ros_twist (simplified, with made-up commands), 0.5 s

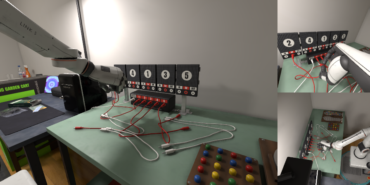R 597 111 919, 47 27 -84, 69 -70 16, 0, tips 25 53 155, 27 79 157, 9 64 89, -14 61 79, -31 60 72. Base. Camera 125 -385 1097, 77 58 -28, 59 -81 -6

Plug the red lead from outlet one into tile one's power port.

twist: {linear: {x: 0.050, y: -0.118, z: 0.009}, angular: {x: 0.16, y: 0.17, z: -1.02}}
gripper: {position: 0.000}
thumb: {thumb_x: 0.000, thumb_y: 0.000, thumb_z: 0.000}
index: {index_x: 0.000, index_y: 0.000, index_z: 0.000}
middle: {middle_x: 0.000, middle_y: 0.000, middle_z: 0.000}
ring: {ring_x: 0.000, ring_y: 0.000, ring_z: 0.000}
little: {little_x: 0.000, little_y: 0.000, little_z: 0.000}
cmd_vel: {linear: {x: 0.000, y: 0.000}, angular: {z: 0.000}}
